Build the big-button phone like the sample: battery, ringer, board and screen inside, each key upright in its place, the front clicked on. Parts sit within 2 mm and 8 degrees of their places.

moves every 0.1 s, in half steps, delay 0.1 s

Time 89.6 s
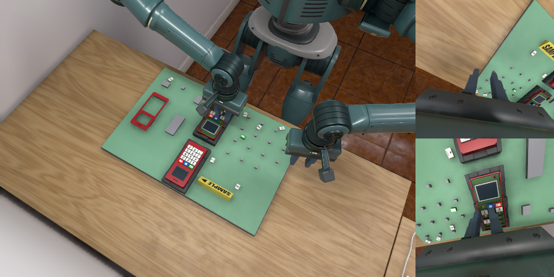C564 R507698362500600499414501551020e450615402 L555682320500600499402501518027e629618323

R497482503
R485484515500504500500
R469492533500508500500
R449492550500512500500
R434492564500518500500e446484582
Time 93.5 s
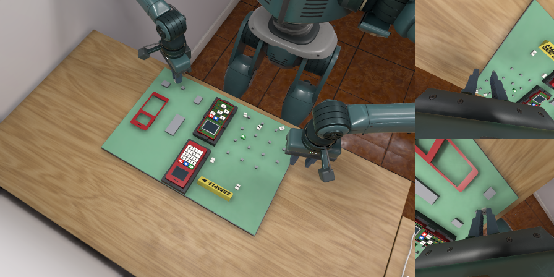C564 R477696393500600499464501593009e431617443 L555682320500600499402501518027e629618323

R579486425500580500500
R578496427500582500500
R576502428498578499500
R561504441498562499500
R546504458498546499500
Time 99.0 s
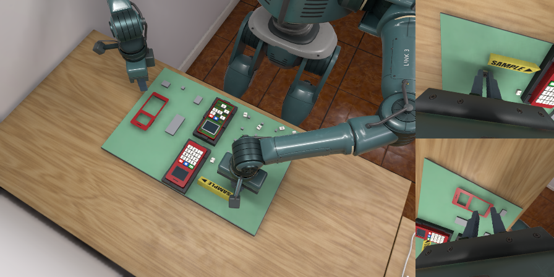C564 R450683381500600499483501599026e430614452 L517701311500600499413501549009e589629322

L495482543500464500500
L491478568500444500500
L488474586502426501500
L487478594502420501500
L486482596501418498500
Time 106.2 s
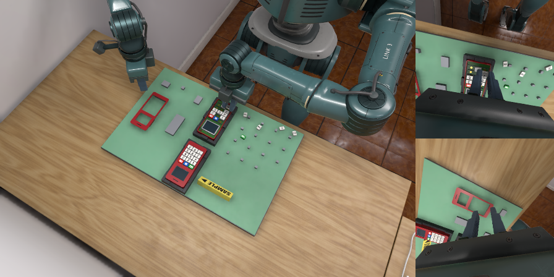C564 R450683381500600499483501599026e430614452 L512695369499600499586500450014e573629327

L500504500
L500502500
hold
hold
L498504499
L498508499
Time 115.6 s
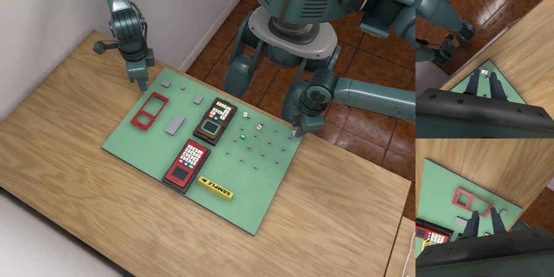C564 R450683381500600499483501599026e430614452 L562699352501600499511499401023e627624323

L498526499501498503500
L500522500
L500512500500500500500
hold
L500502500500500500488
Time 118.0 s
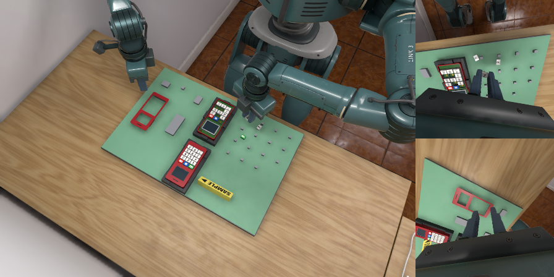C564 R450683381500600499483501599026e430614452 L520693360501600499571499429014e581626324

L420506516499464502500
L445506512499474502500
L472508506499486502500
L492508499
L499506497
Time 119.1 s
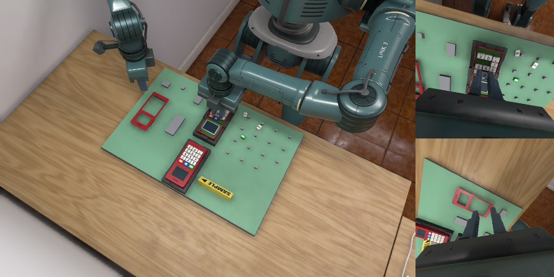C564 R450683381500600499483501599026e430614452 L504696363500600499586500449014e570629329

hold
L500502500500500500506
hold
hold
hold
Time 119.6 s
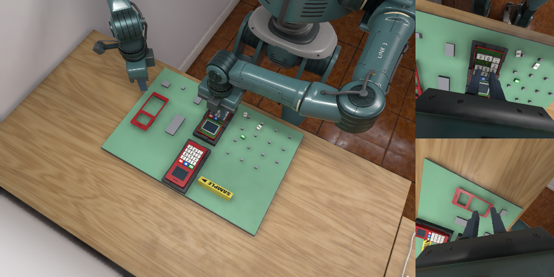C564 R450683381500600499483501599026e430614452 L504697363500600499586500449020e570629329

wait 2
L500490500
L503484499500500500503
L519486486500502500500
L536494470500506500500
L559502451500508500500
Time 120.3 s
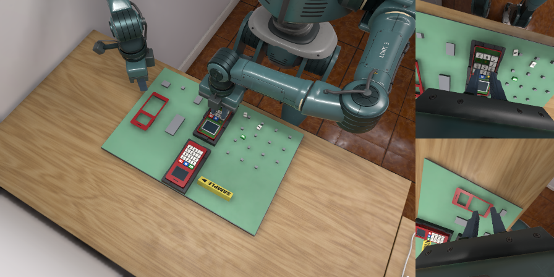C564 R450683381500600499483501599026e430614452 L507695361500600499585500448023e574628327

L573510439500510500500
L565518447500510500500
L545522465501506498500
L523516481501504498500
hold
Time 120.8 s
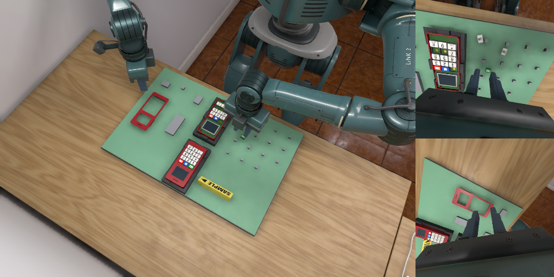C564 R450683381500600499483501599026e430614452 L523698349500600499581500442023e591629321

L500502500
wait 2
L500500500
L500502500
L500514500
L502526501
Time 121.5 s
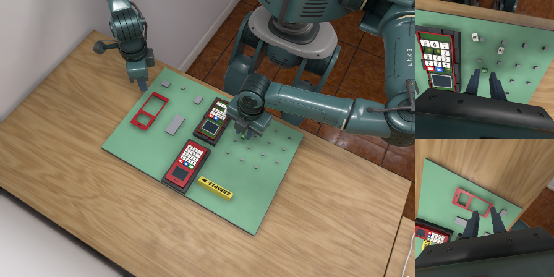C564 R450683381500600499483501599026e430614452 L523700348500600499581499441023e591629321

L502522501
L500510500
L500504500
L500502500500500500489
hold
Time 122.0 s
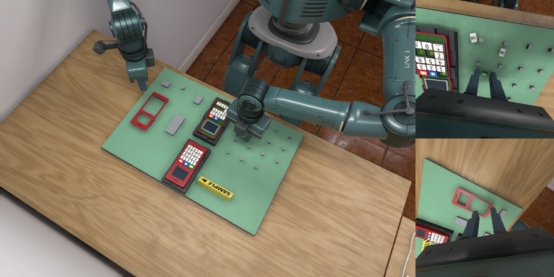C564 R450683381500600499483501599026e430614452 L523703349500600499581500441022e591631322

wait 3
L500500500500500500497
hold
hold
L500486500
L500474500500502500500
L496478500500520500500
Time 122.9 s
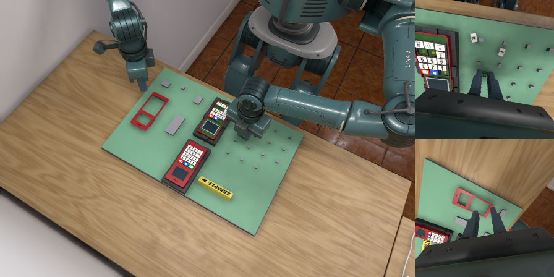C564 R450683381500600499483501599026e430614452 L523701349500600499581500441014e591630321

L490490504500544500500
L485492509500570500500e484488502
L483490510500590500500e480480502
L481490509499596502500
L482490512502598501500
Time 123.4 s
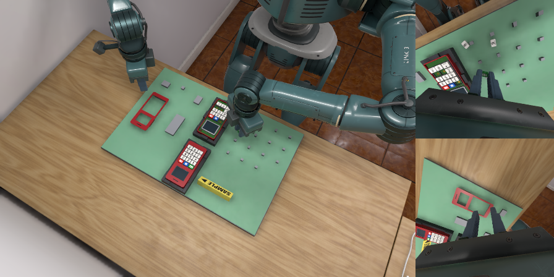C564 R450683381500600499483501599026e430615452 L519698351500600499525499403014e586626322

L482488512502598501500
L482488512500598500500
L480488511500600500500
L480490511500600500500
L480496511499600502500
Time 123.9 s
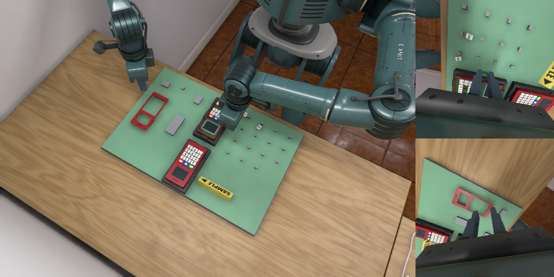C564 R450683381500600499483501599026e430615452 L514695354501600500436500423014e580625324

L480498511499600502500
L481500509500600500500e477490508
L483500510500598500500
L482500512500598500500
L482500512500596500500
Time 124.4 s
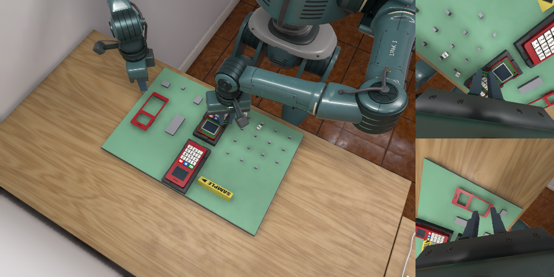C564 R450683381500600499483501599026e430615452 L509694357501600499400501508014e574623326

L485500509499578502500
L489502506499556502500
L495504502500530500500
L499506502
L500506500
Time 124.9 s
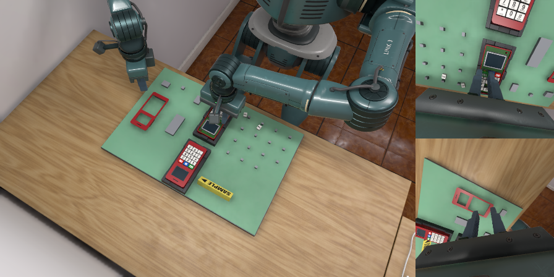C564 R450683381500600499483501599026e430615452 L506695358500600499414501550014e572624327

L500504500500500500500
L500502500
hold
hold
L500506500
L500510500
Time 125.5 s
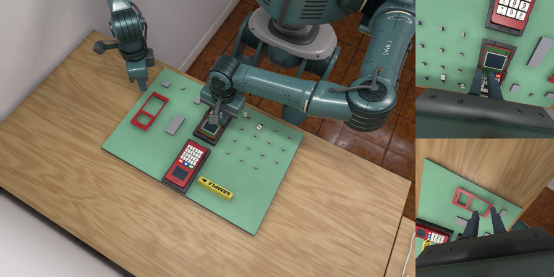C564 R450683381500600499483501599026e430615452 L506696358500600499414501550014e572625328

hold
L500502500500500500506
hold
hold
hold
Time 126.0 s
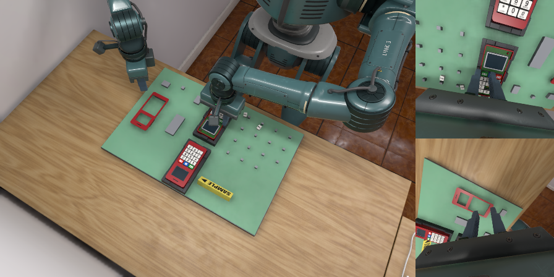C564 R450683381500600499483501599026e430615452 L506697359500600499414501550020e572625328

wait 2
L500490500
L503484499
L520486498500504500500
L540494497500506500500
L562500496500508500500
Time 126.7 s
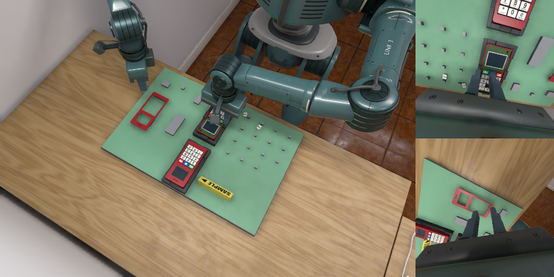C564 R450683381500600499483501599026e430615452 L509694358500600499415501552020e576623326

L578502494500512500500
L586510492500512500500
L585516494500512500500
L569518496501510498500
L546516498501506498500
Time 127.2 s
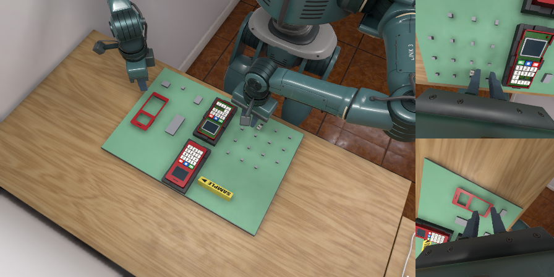C564 R450683381500600499483501599026e430615452 L529697357499600499420500560020e592623321

L525510497
L507506499
L500502500
hold
hold
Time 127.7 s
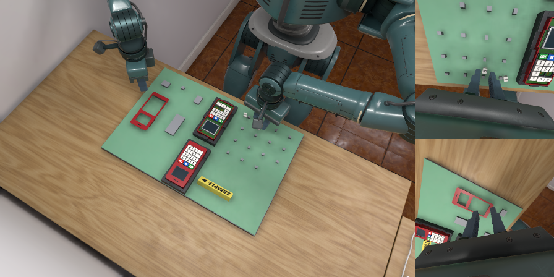C564 R450683381500600499483501599026e430615452 L535699356500600499422501562020e597624320

L500514500
L500526500
L500522500
L500512500
hold
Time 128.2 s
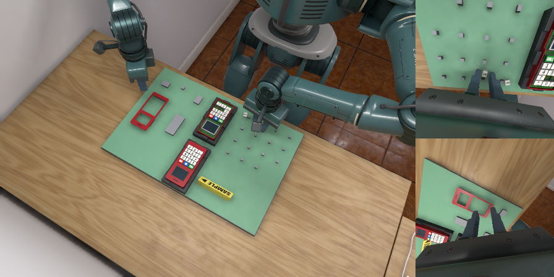C564 R450683381500600499483501599026e430615452 L535703356500600499422501562020e597627320

L500502500500500500489
hold
hold
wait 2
L500498500500500500497
hold
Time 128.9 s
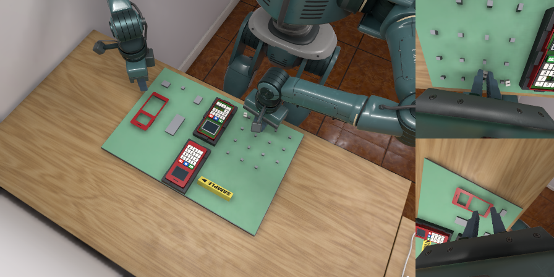C564 R450683381500600499483501599026e430615452 L535704356500600499422501562010e597627320

L500500500
hold
L500498500
L500488500
L497476501500496500500
L487478505500480500500
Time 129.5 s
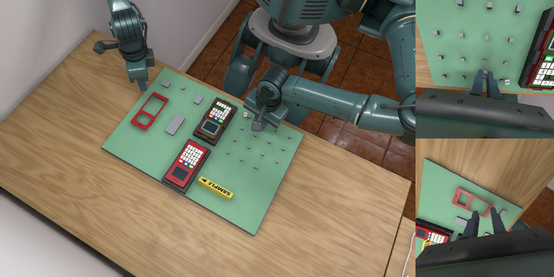C564 R450683381500600499483501599026e430615452 L535701357500600499421501561009e597625320

L474484511500462500500
L460484518500438500500e458496506
L449482524500420500500e449496509
L444482524500414500500e442502515
L444484524500412500500e446502514
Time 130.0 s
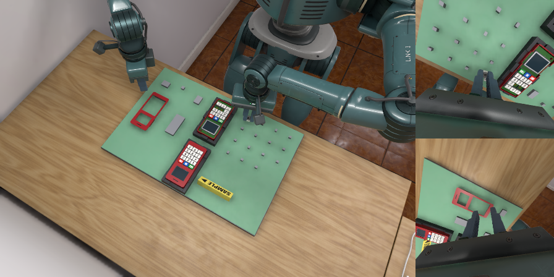C564 R450683381500600499483501599026e430615452 L524696362500600499400500505009e585625322

L442490525500410500500
L444494526500410500500
L444498526499410502500
L446502525499414502500
L455502520500430500500
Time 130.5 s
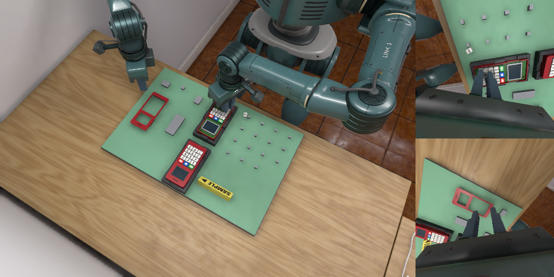C564 R450683381500600499483501599026e430615452 L508695369500600499430499428009e570627329

L469502513500450500500
L484504506500472500500
L495506502
L500506500
hold
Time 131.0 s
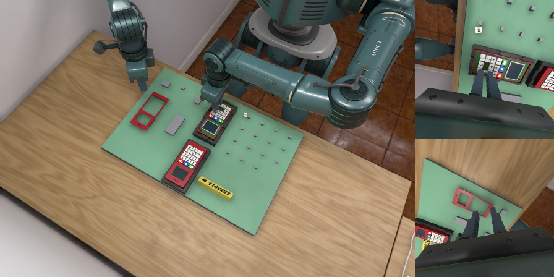C564 R450683381500600499483501599026e430615452 L503696371501600499450499413009e565628331

L500502500
L500502500
hold
hold
L501504498
L501508498
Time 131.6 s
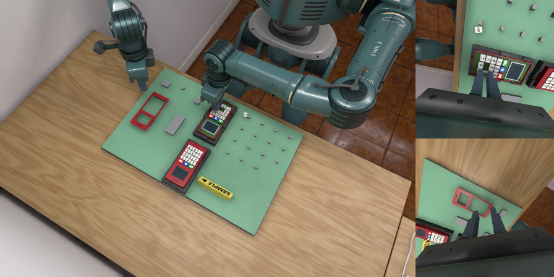C564 R450683381500600499483501599026e430615453 L504696371500600499450499414009e566629331

L500506500
L500502500499500502507
hold
hold
hold
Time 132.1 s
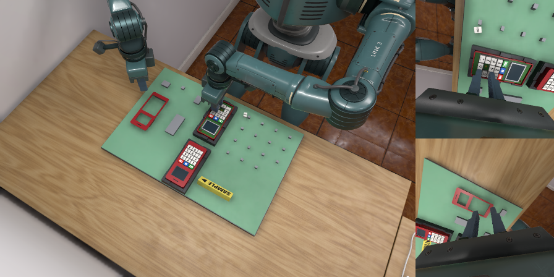C564 R450683381500600499483501599026e430615453 L504697370500600499450499414016e566629331

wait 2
Re500492496 L500492500
L504484502500498500507
L520486498500492500500
L540492493501484498500
L563496489500474500500
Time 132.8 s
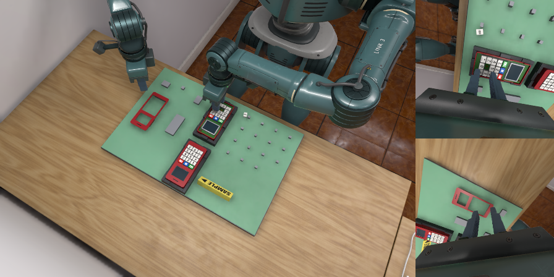C564 R450683381500600499483501599026e430614452 L507695370500600499454499411023e569626329

L581502488500468500500
L574506490500470500500
L551512493501478498500
L525518497501490498500
L509522499
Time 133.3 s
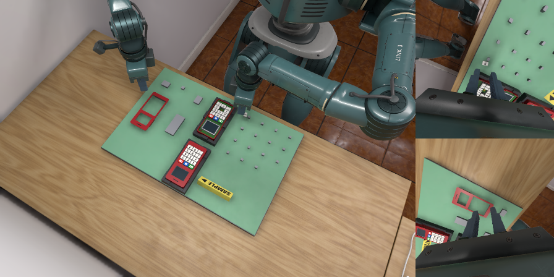C564 R450683381500600499483501599026e430614452 L524696368500600499476499403023e582627323

L502514501500500500500
L498504499
hold
L500500500
L500502500
L500516500500496500500
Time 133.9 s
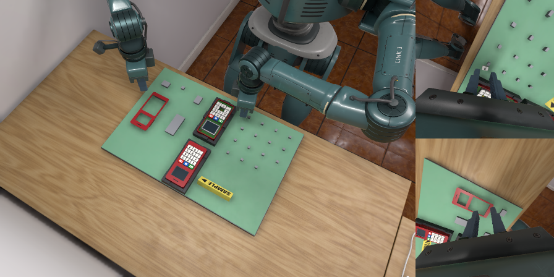C564 R450683381500600499483501599026e430614452 L524699368500600499476499403023e582629324

L500528500500492500500
L500524500
L500512500500498500500
L500504500
L500502500500500500488
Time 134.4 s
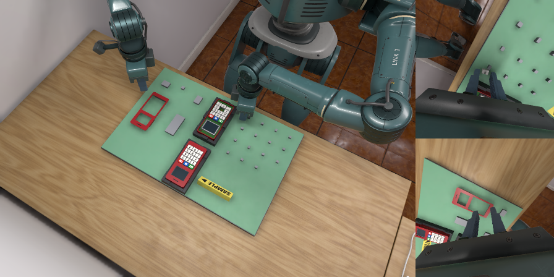C564 R450683381500600499483501599026e430614452 L524703368500600499480499402023e582631324

L500500500
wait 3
L500500500500500500497
hold
hold
L500476500
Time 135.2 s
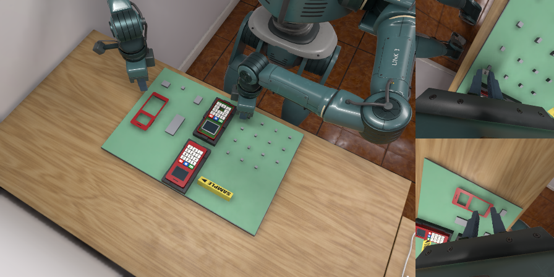C564 R450683381500600499483501599026e430614452 L524704368500600499480499402014e582632324

L500454500500498500500
L492456499500482500500
L483470499500464500500
L470486498500444500500
L463496500500428500500
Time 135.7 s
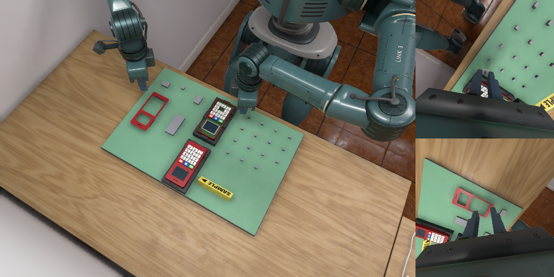C564 R450683381500600499483501599026e430614452 L521695367500600499499499400014e580628324

L461500501500420500500
L461500499500420500500
L461500499500420500500e474504511
L461500499500422500500e470502514
L468500500500438500500
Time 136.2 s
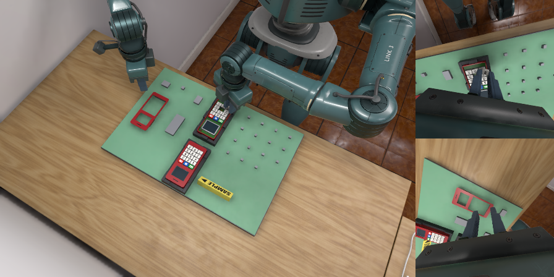C564 R450683381500600499483501599026e430615452 L511694367500600499568499427014e572630328

L478502500499454502500
L489504500499476502500
L497506501
L500506500500500500500
L500504500
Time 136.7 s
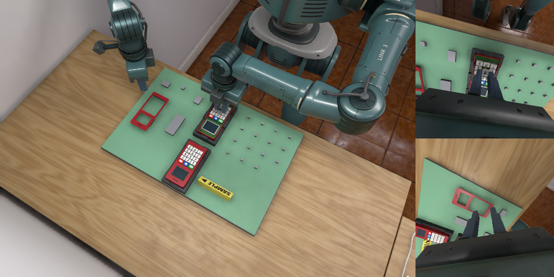C564 R450683381500600499483501599026e430615452 L507695367500600499586500449014e570631329

hold
L500502500
hold
hold
L500504500
L500510500
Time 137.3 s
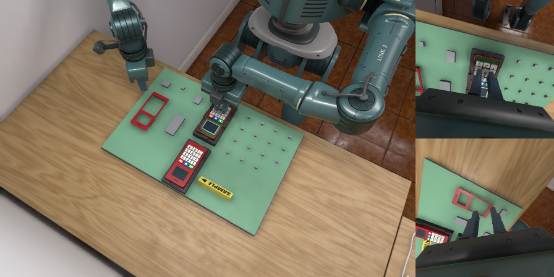C564 R450683381500600499483501599026e430615452 L506696367500600499586500449014e570632329

hold
L500502500500500500506
hold
hold
hold
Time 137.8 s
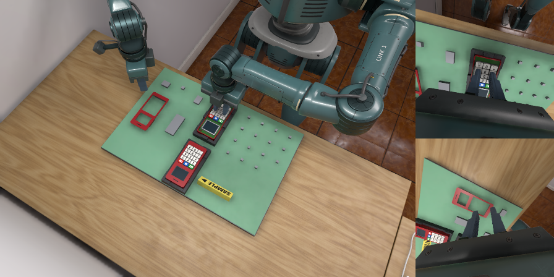C564 R450683381500600499483501599026e430615452 L506697367500600499586500449020e570632329

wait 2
R498508488500484500540 L500490500
R497518475500466500500 L503482497500502500506
R498528464500446500500 L515482485500520500500
R495538455500432500500e505506452 L533482468500544500500
R495546450500426500500 L552474448500570500500
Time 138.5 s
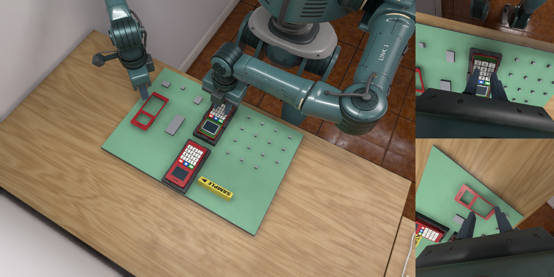C564 R450687375500600499453501588051e430616444 L509694365500600499580500440026e575629327

R494548452500428500500 L566468435500588500500
R496540462500440500500 L571470430500596500500
R498530473497456501500 L571474430500598500500
R497518486497478501500 L571476428500600500500
R498508495500494500500 L572480431501600498500
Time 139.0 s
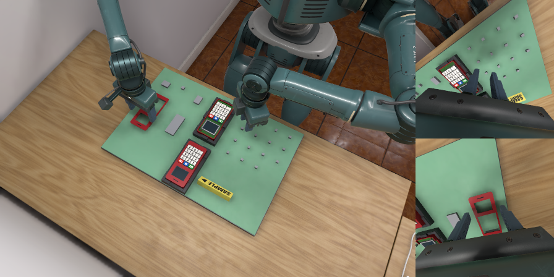C564 R448698364500600499414501551066e432620434 L527686347499600499507500400026e600623320

R500502500 L571484430499600497500e587484499
L571490428498600499500e582484506
L573494429500600500500
L570496432500596500500
L556496443498578499500
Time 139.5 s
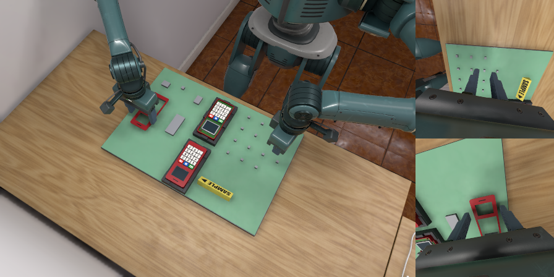C564 R448699364500600499414501551066e432620434 L547682327500600500423500436026e624621322

L538498460498556499500
L519500480498530499500
hold
hold
hold
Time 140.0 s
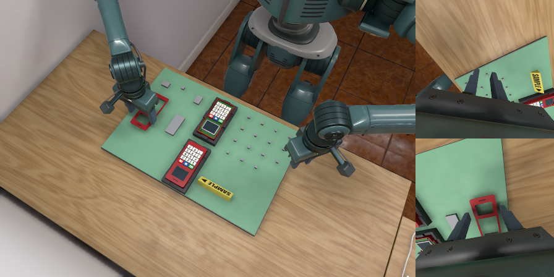C564 R448699364500600499414501551066e432620434 L555682320500600499406500466026e629621323

R500514500
R500526500
R500524500
R500512500
R500504500
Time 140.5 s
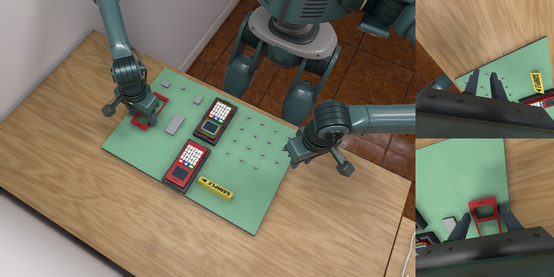C564 R448703364500600499414501551066e432622433 L555682320500600499406500466026e629621323

R500500500500500500489
hold
hold
hold
hold
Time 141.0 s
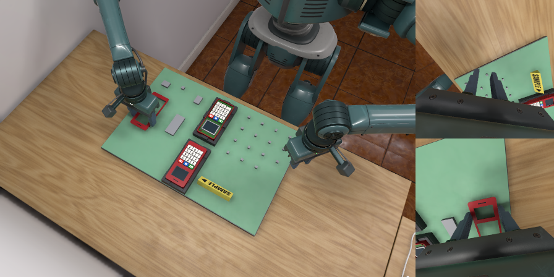C564 R448703364500600499414501551057e432622433 L555682320500600499406500466026e629621323

R500500500500500500497
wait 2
R500492500
R503480499
R524468495
R551464491
R580474486e511480468
R603488482 Le500496500
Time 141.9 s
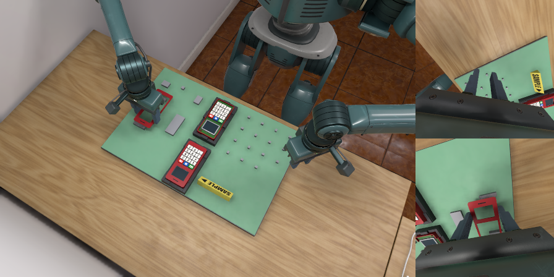C564 R454697363500600499414501551057e433620432 L555682320500600499406500466026e629621323

R612490482
R612490480
R612496482
R607502482
R589506485
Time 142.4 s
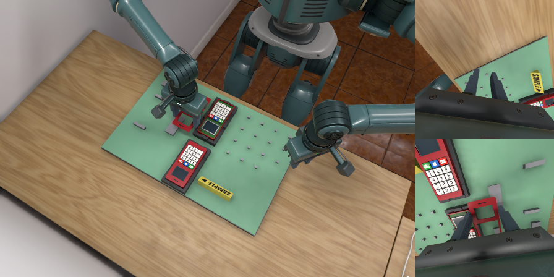C564 R487694357500600499414501551057e443618411 L555682320500600499406500466026e629620323

R563506489498500499500
R533508494
R510512498
R500510500
R500506500
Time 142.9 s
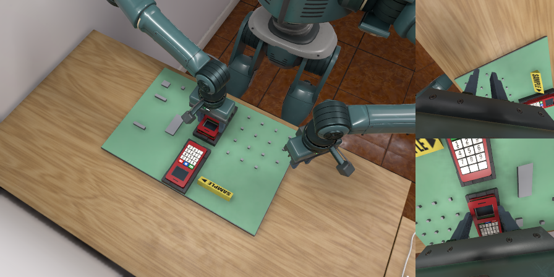C564 R499697355500600499414501551057e447619406 L555682320500600499406500466026e629620323

hold
hold
hold
R497504501501500498500
R497508501
R500508500
